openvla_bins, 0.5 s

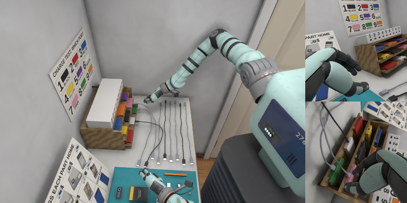R -34 -13 1084, -65 14 74, -54 60 -59, 11, tips 12 23 105, 13 56 105, 5 37 62. L -10 283 752, -17 -1 99, 84 52 15, 26, tips 13 -20 104, 18 -58 105, 4 -58 105. Base. Camera 875, 0 -70 -71

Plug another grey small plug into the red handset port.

145 122 137 131 174 180 33 128 128 128 128 128 128 128 128 128 128 128 128 128 128 128 83 128 128 128 128 128 128 128 128 128 128 128 128
